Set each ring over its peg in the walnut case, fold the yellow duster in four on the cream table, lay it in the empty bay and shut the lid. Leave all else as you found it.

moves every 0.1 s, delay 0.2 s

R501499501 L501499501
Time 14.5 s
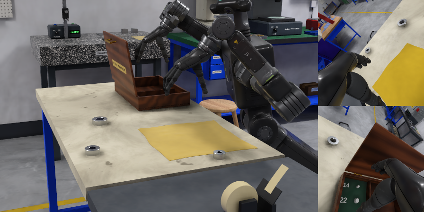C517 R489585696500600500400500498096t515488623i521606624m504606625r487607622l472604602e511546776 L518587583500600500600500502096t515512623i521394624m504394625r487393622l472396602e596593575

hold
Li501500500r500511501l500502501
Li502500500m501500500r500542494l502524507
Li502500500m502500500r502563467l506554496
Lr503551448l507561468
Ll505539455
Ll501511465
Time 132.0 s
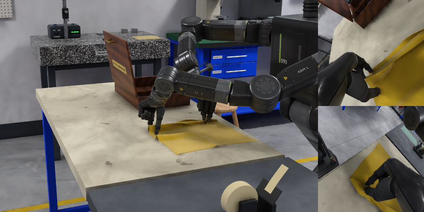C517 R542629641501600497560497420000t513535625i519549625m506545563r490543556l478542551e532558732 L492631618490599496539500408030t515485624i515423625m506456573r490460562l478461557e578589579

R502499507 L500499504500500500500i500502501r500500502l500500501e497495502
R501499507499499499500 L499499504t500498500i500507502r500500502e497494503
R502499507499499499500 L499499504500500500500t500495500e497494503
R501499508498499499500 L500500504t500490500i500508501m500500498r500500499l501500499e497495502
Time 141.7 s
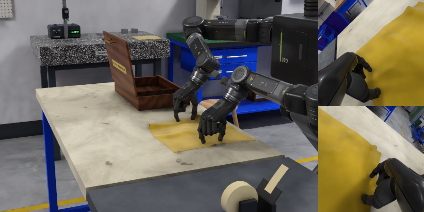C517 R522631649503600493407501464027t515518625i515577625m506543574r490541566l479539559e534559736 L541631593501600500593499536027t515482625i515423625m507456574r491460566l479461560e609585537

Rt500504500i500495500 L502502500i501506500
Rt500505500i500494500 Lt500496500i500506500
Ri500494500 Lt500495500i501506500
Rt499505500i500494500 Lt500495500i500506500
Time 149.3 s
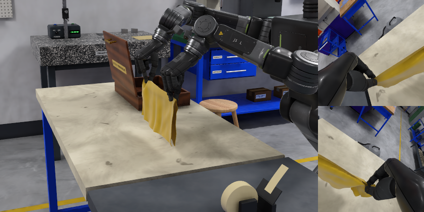C517 R487589628504600494407502464000t514538625i516552626m507545563r490543556l478542551e531540717 L508589571502600500593498537000t515460626i517447626m507455563r490457556l478458551e595563541

hold
hold
hold
hold
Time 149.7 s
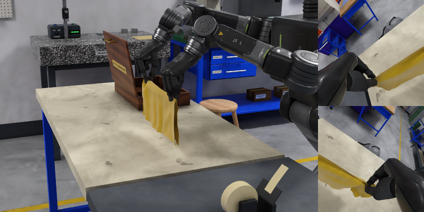C517 R487589628504600494407502464000t514538625i516552626m507545563r490543556l478542551e531540717 L508589572502600500593498537000t515460626i517447626m507455563r490457556l478458551e595563541

hold
R503500501 L503501501
R511507504 L510508504
R520516508 L520517507
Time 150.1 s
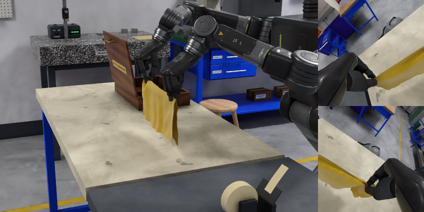C517 R487589628504600494407502464000t514538625i516552626m507545563r490543556l478542551e531540717 L508589572502600500593498536000t515460626i517447626m507455563r490457556l478458551e595563541

R528524511 L528524511
R532527512 L532527512
R533529513e501509515 L533529513
R533530513e502509513 L533529512
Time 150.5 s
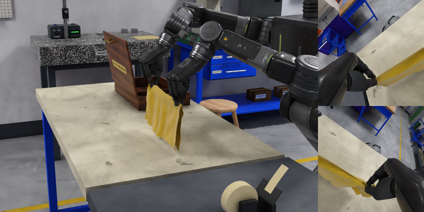C517 R493594630504600494407501464000t514538625i516552626m507545563r490543556l478542551e531542720 L514595574501600500593499537000t515460626i517447626m507455563r490457556l478458551e599567538

R533529513e502509513 L533529513
R533529512 L533529512
R532529513 L533529513
R533531513 L533530513
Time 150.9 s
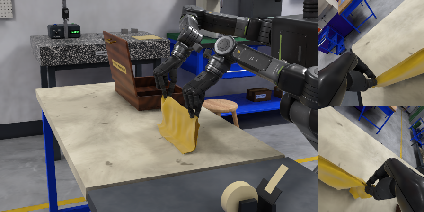C517 R505606635504600494407501464000t514538625i516552626m507545563r490543556l478542551e531545726 L526606579501600500593499537000t515460626i517447626m507455563r490457556l478458551e606573534

R532529513 L533529513e514514494
R532528512e500514505 L531528512
R530526511 L529526511
R527522510 L527522510
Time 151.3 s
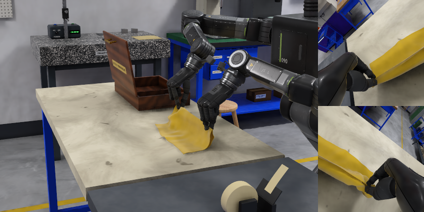C517 R517617640504600494407501464000t514538625i516552626m507545563r490543556l478542551e532551730 L538618584501600500593499537000t515460626i517447626m507455563r490457556l478458551e612579532

R523518509 L524518509
R519515508 L520515507
R511509505 L511509505
R505503502
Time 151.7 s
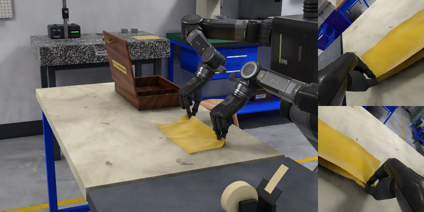C517 R527627644504600494407501464000t514538625i516552626m507545563r490543556l478542551e532557731 L549627587501600500593499537000t515460626i517447626m507455563r490457556l478458551e617584531

hold
R501499500 L501499500
hold
Rt502512496i502491496m500500501r500500501 L501498500t501488496i501512496r500500501l500500501
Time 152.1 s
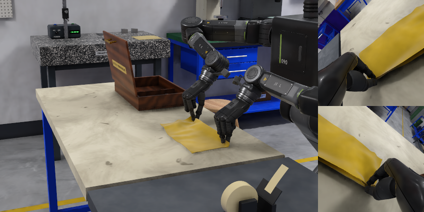C517 R530629645504600494407502464000t514538625i516552626m507545563r490543556l478542551e532558731 L551629589502600500593498537000t515460626i517447626m507455563r490457556l478458551e618586531

R501498501t501497499i500506500m500499505r500499504l501499503 L501497500t500503499i499496500m500501505r500502503l501502502
R501496500t501480500i499522501m500499509r500498508l501498507 L501496500t500520500i498479501m500500506r500501505l501501505
R501494500500499500500t500474500i498522500m500501508r500499506l500498505 L500495501500501500500t501523499i499474500m500502508r500502505l500502504
R501489498501496500500t500478500i499523499m500500506 L498489502500503500500t500524499i499475498m500500507r500501504l500501503
R502481495502492501500r500500502l500500502e500484498 L494480504500507501500t500513499i500487498r500500502
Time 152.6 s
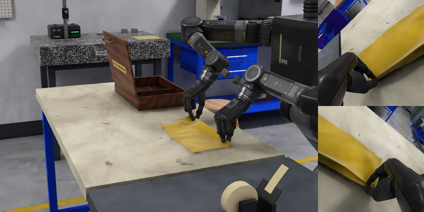C517 R530629645504600494407502464002t515534624i516559626m507544568r490541560l479540554e532558731 L551629588502600500593498537001t515465625i516443627m507456567r490459559l479459553e618585531

R504474490503488502500m500499502r500500502 L490474506500512501500r500500502l500500502
R506473487503484502500t500499500i500502500r500500502 L488473508500517500500t500501500r500500502
R506477486504481503500l500500501 L486477509500519500500r500500502
R505484485504480503500r500499501 L485483510500520500500r500500502l501500502
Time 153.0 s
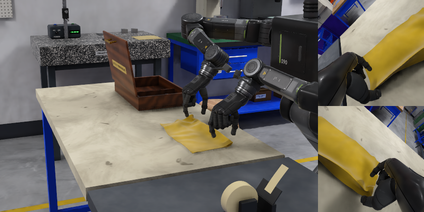C517 R530623643503600496410501456035t515512624i515581625m507544574r490541564l478539558e532553730 L549623590501600500596499529035t515488625i515419625m507456574r490459563l478460556e616582531

R505490485504480503500 L485491510500520501500e495491500
R505494485503480503500 L484495510500520501500
R506497486503480504500e499491490 L484497509501520501500l500501501
R507499486502480504500 L485498510501519500500
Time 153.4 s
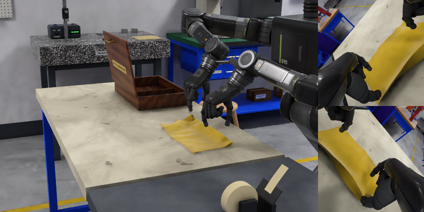C517 R532616638500600502424501435035t515512624i515582625m507544574r490540566l478539559e531548728 L543616593501600500600499503035t515488625i515419625m507456574r490459565l479460559e614578531

R506499486502480504500 L485499509500519501500
R506501486502481504500 L486502510500520501500
R506501486502481504500 L484501510500520501500
R506501486502480505500 L484501510501520500500
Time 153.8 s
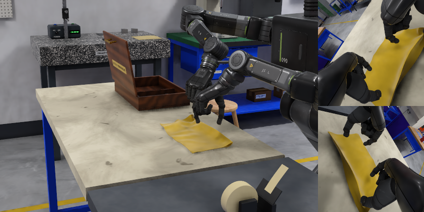C517 R534616632494600505444501417035t515512624i515582625m507544574r490540566l478539559e531546724 L537616596501600500597499478035t515488625i515419625m507456574r490459565l478461560e612576532

R506502486501480505500 L485501509500520500500
R506502486501480505500 L485502509500519501500
R506503486501481505500 L485503510500519501500
R507504487501480505500e498494488 L485504510501520501500
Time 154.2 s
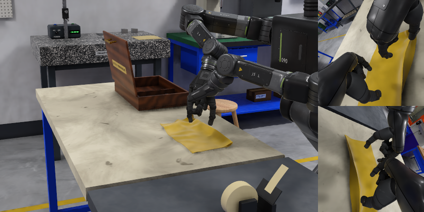C517 R536617627487599505467501405035t515512624i515582625m507544574r490540566l478539559e530545720 L531617600501600500588499453035t515488625i515419625m507456574r490459565l478461560e608576534

R506504487500480505500 L485504510501520500500
R506505487499480505500 L485504509500520500500
R506503487499481505500 L485502510500520501500
R506505487499481505500 L485504510500520501500e482500518
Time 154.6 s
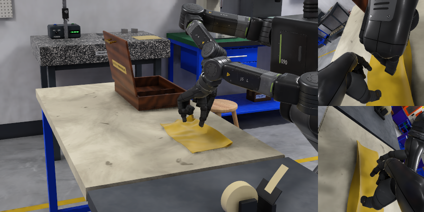C517 R538619621479598502493501400035t515512624i515582625m507544574r490540566l478539559e530544716 L525619603500600500573500432035t515488625i515419625m507456574r490459565l478461560e602578538

R505504490499484504500 L489504508500516501500
L494501504
R502500499 L499501502500503500500
hold
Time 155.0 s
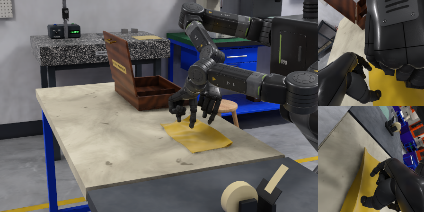C517 R539620616473596495517500401035t515512624i515582625m507544574r490540566l478539559e530542712 L519620607500600500554500416035t515488625i515419625m507456574r490459565l478461560e595578544

L501499500
R501501500 L501500500
R499510500501500500500 L499509500499500500500
R498519501502501500500 L497519501499500499500
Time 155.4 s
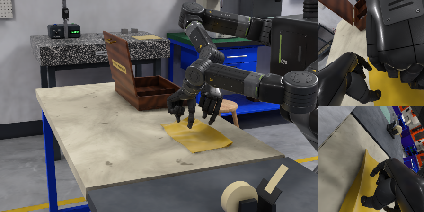C517 R539620615473596494520500402035t515512624i515582625m507544574r490540566l478539559e529542711 L518621607500600500552500414035t515488625i515419625m507456574r490459565l478461560e594578545

R497522501 L497523501
R498519501 L498520502499500500500
R499515501 L499515501
R501512501 L501511501
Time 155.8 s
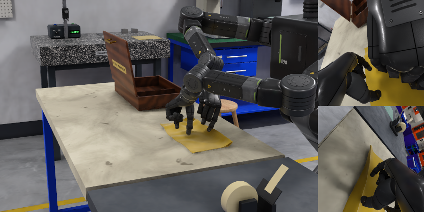C517 R538627616473596496519501402035t515512624i515582625m507544574r490540566l478539559e529546710 L517628607501600499552499414035t515488625i515419625m507456574r490459565l478461560e594581547

R501507500 L501506500500500500500
hold
hold
hold
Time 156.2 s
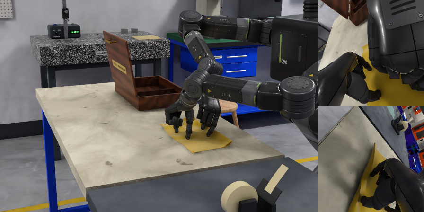C517 R538631616473596496519501402035t515512624i515581625m507544574r490540566l478539559e528551710 L517631608500600499551499414035t515488625i515419625m507456574r490459565l478461560e594583548

hold
Lt501500499
Rt500505500i500495500 Lt500496499i500505500
Lt500495500
Lt500495500i500505500
Rt501504500i500495500 Lt500496500i500505500
Rt501504500i500495500 Lt500496500i500505500
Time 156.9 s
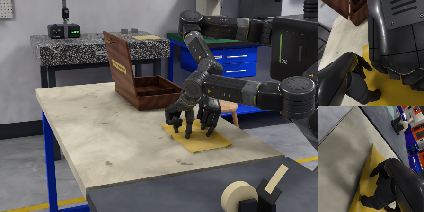C517 R538631615473596496519501402032t514514624i515579625m507544574r490540566l478539559e528551710 L517631608500600499551499414032t515486624i515421625m507456574r490459565l478461560e594583548

Rt501504500 Lt500496500
Rt501505500i501495500 Lt500496500i500505500
Ri501495500 Lt500496500
Rt501505500i501495500 Lt500496500i500505500
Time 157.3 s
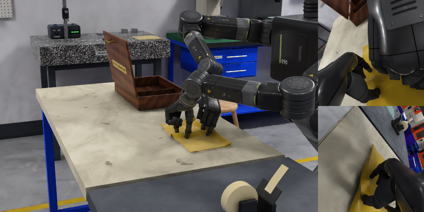C517 R538631615473596496519501402028t514517624i514576625m507544574r490540566l478539559e528551709 L517631608500600499551499414027t515483624i514424625m507456574r490459565l478461560e594583548

Rt501505500i501495500 Lt500496500i501505500
R501501501t501505500i501495500 Lt500496500i501505500
Rt501505500i501494500 Lt500496500i501505500
R501501501501500500500t500505500i500494500 Lt500496500i500505500
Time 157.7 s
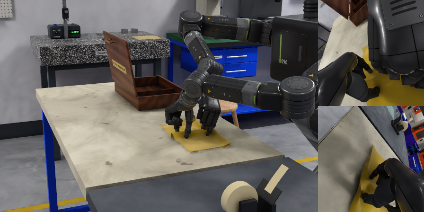C517 R538631615473596496519501402023t514521625i515573625m507544574r490540566l478539559e528551709 L517631608500600499552499414023t515480624i514428625m507456574r490459565l478461560e594583548

Rt500505500i500494500 Lt500496500
Rt501505500i501493500 Lt499495500i500505500
Rt501506500i501492500 Lt499495500i500505500
Ri501491499 Lt499495500i500505500
